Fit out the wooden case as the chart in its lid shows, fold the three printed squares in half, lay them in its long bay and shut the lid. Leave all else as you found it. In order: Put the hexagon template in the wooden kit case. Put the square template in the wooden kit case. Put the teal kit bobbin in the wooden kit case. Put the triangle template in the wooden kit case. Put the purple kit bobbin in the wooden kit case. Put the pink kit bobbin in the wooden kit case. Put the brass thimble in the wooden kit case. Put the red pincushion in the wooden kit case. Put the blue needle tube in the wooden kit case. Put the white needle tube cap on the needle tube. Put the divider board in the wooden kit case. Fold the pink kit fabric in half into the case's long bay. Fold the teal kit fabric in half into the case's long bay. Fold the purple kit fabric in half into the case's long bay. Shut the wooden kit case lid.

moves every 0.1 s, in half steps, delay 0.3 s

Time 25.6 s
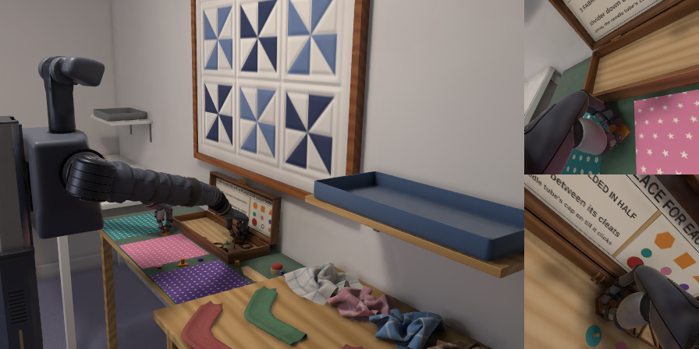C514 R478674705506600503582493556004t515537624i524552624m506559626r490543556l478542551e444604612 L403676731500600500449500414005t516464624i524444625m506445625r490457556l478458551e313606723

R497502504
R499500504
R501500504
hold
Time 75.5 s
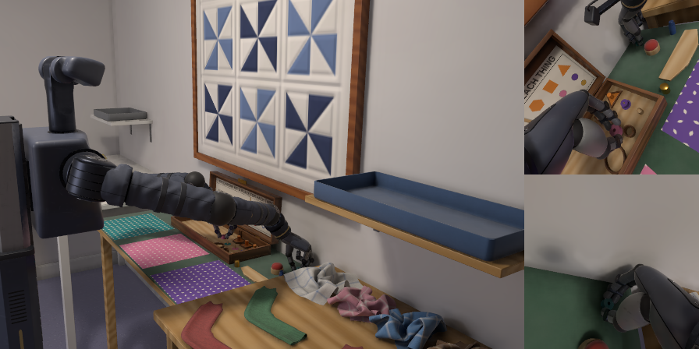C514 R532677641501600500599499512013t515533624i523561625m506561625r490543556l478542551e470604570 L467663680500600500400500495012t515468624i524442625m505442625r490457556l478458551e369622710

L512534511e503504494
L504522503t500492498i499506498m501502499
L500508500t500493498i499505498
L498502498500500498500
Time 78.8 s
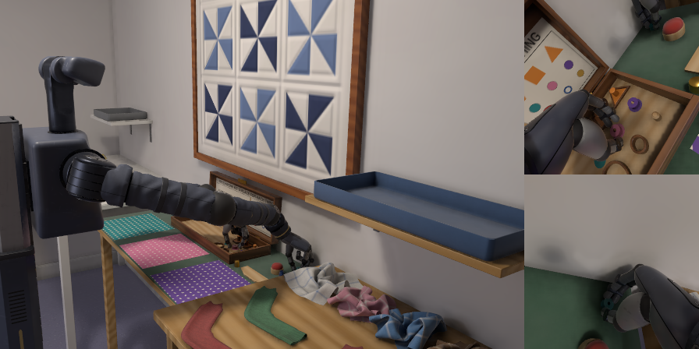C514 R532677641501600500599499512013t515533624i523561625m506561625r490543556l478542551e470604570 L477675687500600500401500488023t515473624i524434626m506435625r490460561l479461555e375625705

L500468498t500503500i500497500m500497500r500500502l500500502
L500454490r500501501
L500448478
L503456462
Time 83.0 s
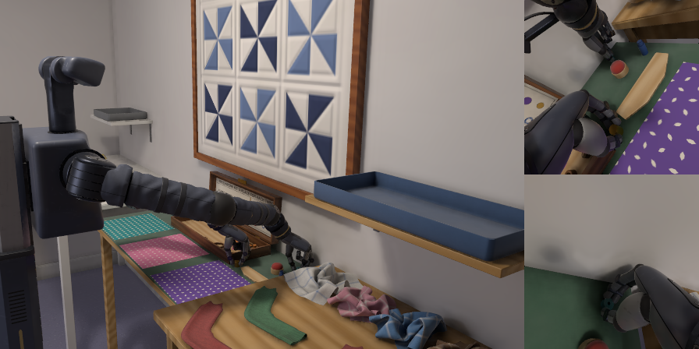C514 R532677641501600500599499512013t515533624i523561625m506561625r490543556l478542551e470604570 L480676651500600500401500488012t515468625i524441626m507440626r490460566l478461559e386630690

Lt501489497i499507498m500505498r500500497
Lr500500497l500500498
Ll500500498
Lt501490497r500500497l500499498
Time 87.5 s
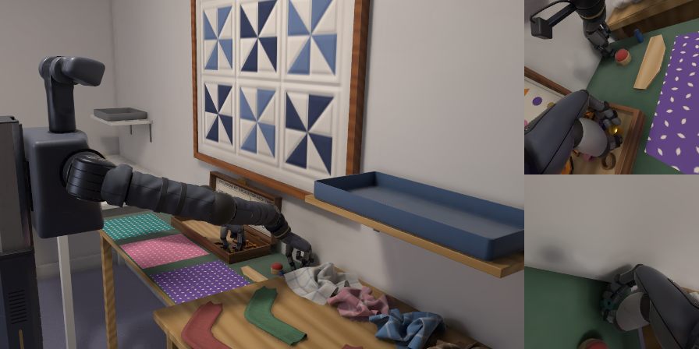C514 R532677641501600500599499512013t515534624i524560625m506561625r490543556l478542551e470604570 L475673669500600499402500517014t515468625i524441626m507438625r490458556l478458551e377624704

Li500498499r500501504l500501503
Li500499499r500503504l501502506
Rt501507498i499496499m500497499 Lr500501506l501501504
R498492500500498500500 L500492500l500500503
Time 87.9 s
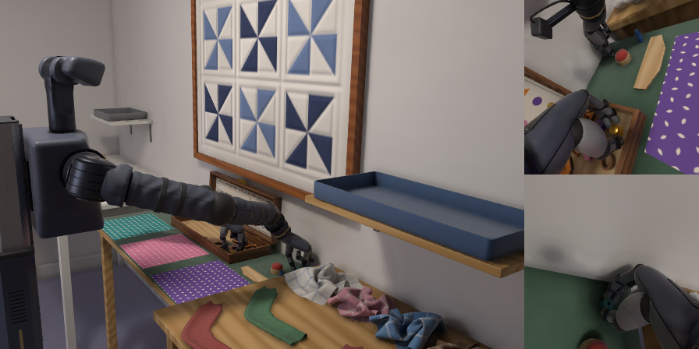C514 R532677641501600500599499512013t516533624i523561625m506561625r490543556l478542551e470604570 L475673669500600499402500517019t515470625i524436626m507436625r490458558l478459552e377624703

R498482500500496498500 L500478500l500500502
R496468497501492496500 L496460501r500500502
R493454497501488496500 L485446505
R489450494501486494500 L475442512t500505500i500495500m500495500l500500501
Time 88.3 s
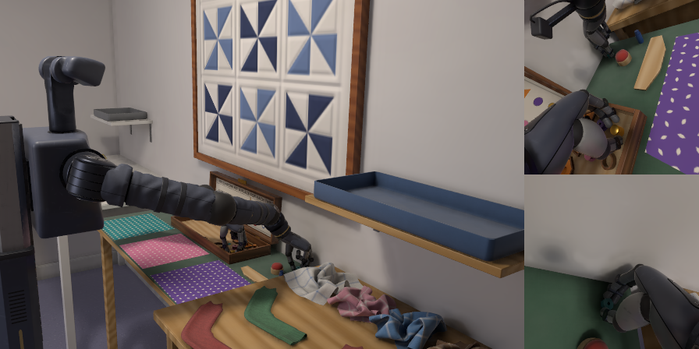C514 R532676641501600500599499513013t516533624i523561625m506561625r490543556l478542551e470604570 L475672669500600499402500517020t515470625i524436625m507436625r490460564l478460557e377624704

R483454491501484494500 L464448517
R482462490501484494500 L455456522
R482470488503482494500 L452464527l501501501
R482476488503482494500 L449472531
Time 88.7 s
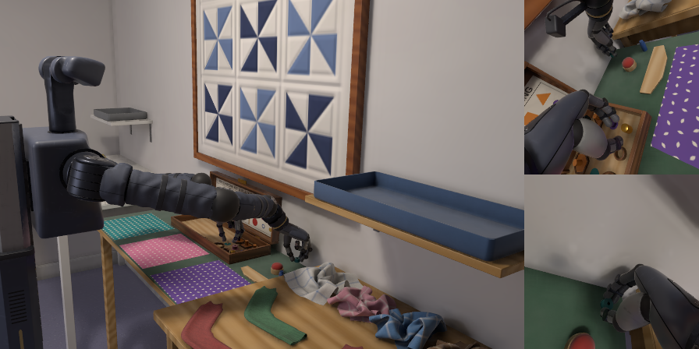C514 R530667640505600501597495522013t516533624i523561625m506561625r490543556l478542551e473599563 L471661670500600500402500517025t515473625i524433625m507433625r490460566l478460559e375620707

R480478488503482494500 L448480535
R476480487503480494500t500508497 L448484539500502500500
R474480485503480494500 L447488541
R474480485503482494500 L448486539
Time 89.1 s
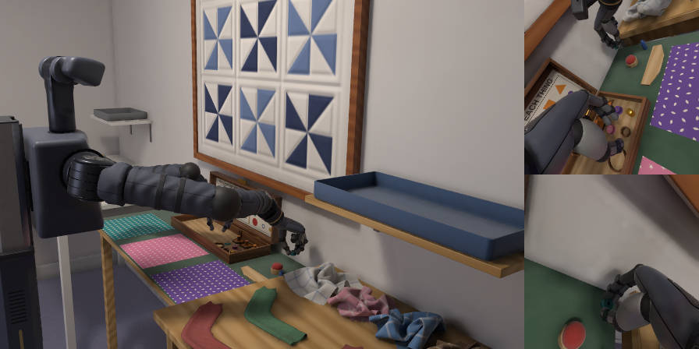C514 R526660638509599504593490535013t516533624i523561625m506561625r490543556l478542551e474596553 L460654677500600500402501517029t514475625i524431625m507431625r490460566l479461560e366617715

R474478485503482494500 L448486539500502502500
R469478484503482494500 L448486539e442474524
R465474483505484493500 L448486539
R461472482507486493500 L448486539
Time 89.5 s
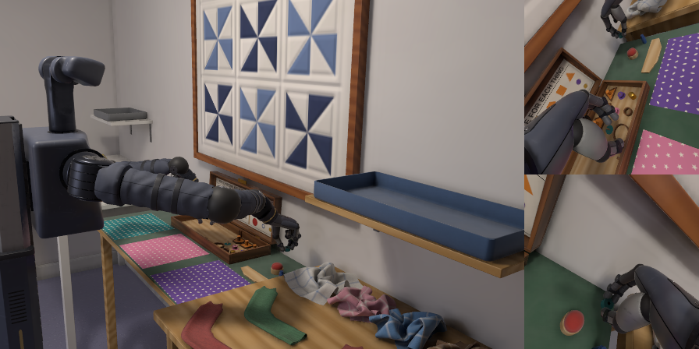C514 R521656635514599508587484547013t515533624i523561625m506561625r490543556l478542551e474594544 L449651686501600500402501518029t514475625i524431625m507431625r490460566l479461560e353615721

R457472481507486493500i500495498m500496498 L448486539500502500500
R457474481507486493500 L448486539
R457474481507486493500t500509498 L448486539
R456474483507486493500t501510497i499495498m500496498 L448486539
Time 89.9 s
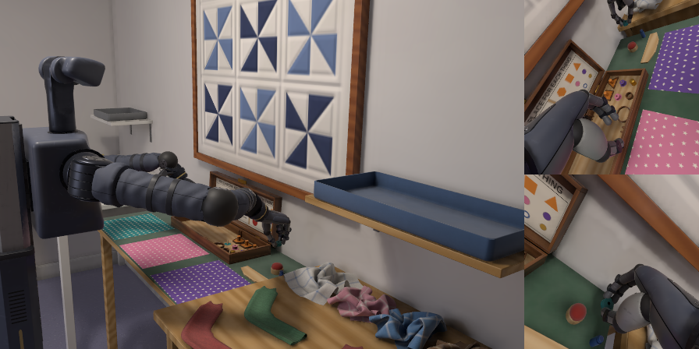C514 R514651632517598513580479556013t515533624i523561625m506561625r490543556l478542551e473592534 L439648693500600500402500519029t514475625i524431625m507431625r490460566l479461560e340609725

R458472484507486493500 L447484541
R458472484507486493500 L448486539500502502500
R457474481507486493500i499495499 L448486539
R457476481507486495500 L448486539500502500500
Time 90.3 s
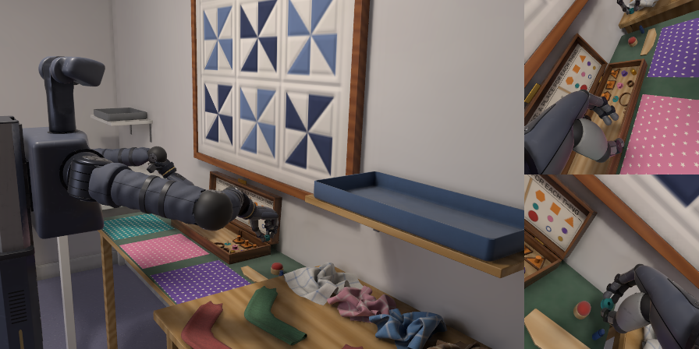C514 R503644628522595521571470563013t515533624i524560625m506561625r490543556l478542551e470591524 L426644703501600500402501520029t514475625i524431625m507431625r490460566l479461560e327603727

R457474481505486495500 L448486539
R456474483505486493500 L448486539
R458472484507486493500 L447486541
R461474482507486493500 L450486539
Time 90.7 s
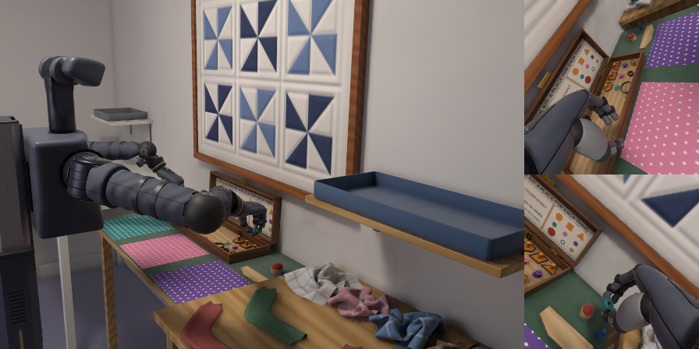C514 R494638625524593529563463569013t515533624i524561625m506561625r490543556l478542551e467590515 L414641712500600500402500521029t514475625i524431625m507431625r490460566l479461560e314596726

R462476485507486493500 L452488536500502500500
R468482488505490495500 L462490529
R477486492503492496500 L472492521
R487492495 L484496511
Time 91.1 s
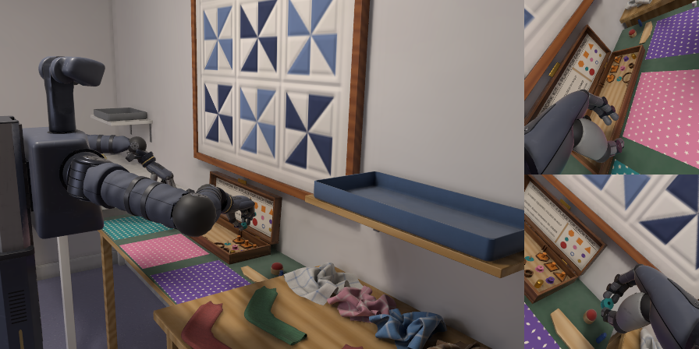C514 R485632621526590536553456573013t515533624i524561625m506561625r490543556l478542551e462588507 L403638720501600500402501521029t514475625i524431625m507431625r490460566l479461560e302586724

R496498499502498500500
R500500500
hold
hold
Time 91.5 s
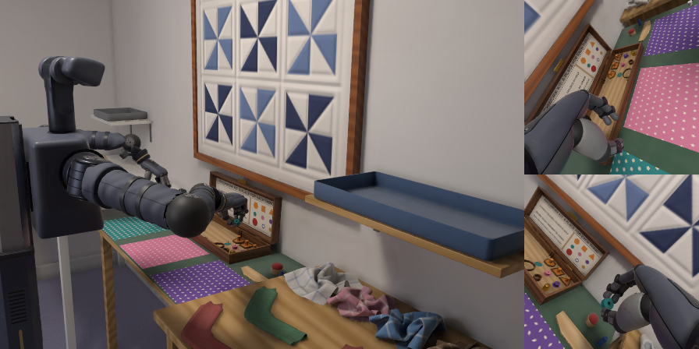C514 R480629620526588539548453574013t515533624i524561625m506561625r490543556l478542551e459587503 L398637724501600500402501522029t514475625i524431625m507431625r490460566l479461560e297581721

R497506516498498502500
R494512533493496503500
R492518551489496504500e538500558
R490520563489494506500e540500575
R487522569487492506500e540500579 L500500502
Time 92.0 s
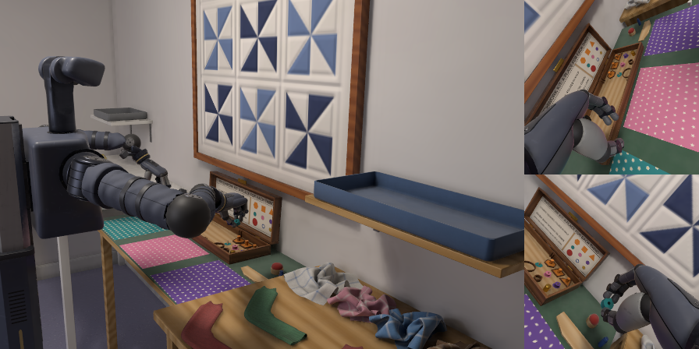C514 R480630621525588539548453575013t515533624i524561625m506561625r490543556l478542551e460588504 L398637724500600500402500522029t514475625i524431625m507431625r490460566l479461560e297581721

R487524569487492506500e535502584
R487522569489494506500e529502583
R487522569489494506500e524496586
R487524569487492506500e519498583
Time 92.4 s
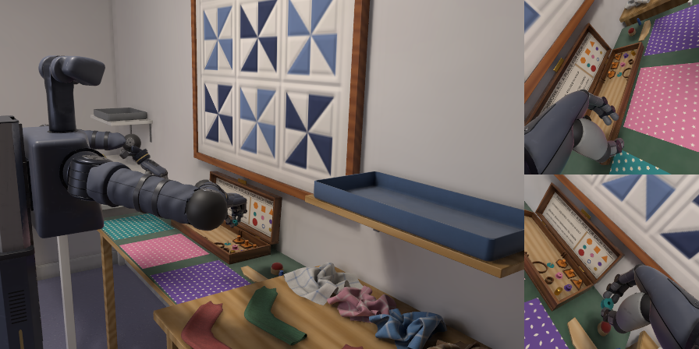C514 R478634634520593532546462580013t515533624i524561625m506561625r490543556l478542551e469588519 L398637724500600500402500522029t514475625i524431625m507431625r490460566l479461560e297581721

R487522569487492506500e514496586
R487524567489494506500
R487524567489494504500t502509498i498494498m500495498
R487520569489492504500
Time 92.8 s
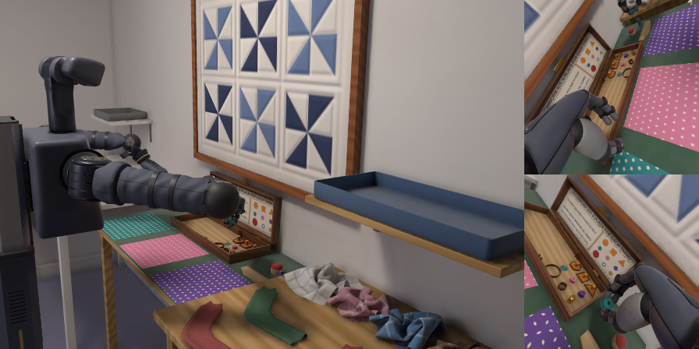C514 R475640649514596524543472586013t515533624i524561625m506561625r490543556l478542551e474588538 L398637724500600500402500522029t514475625i524431625m507431625r490460566l479461560e297581721

R487522569489492506500
R487524569487494506500
R487524567487494506500
R489522567489492506500
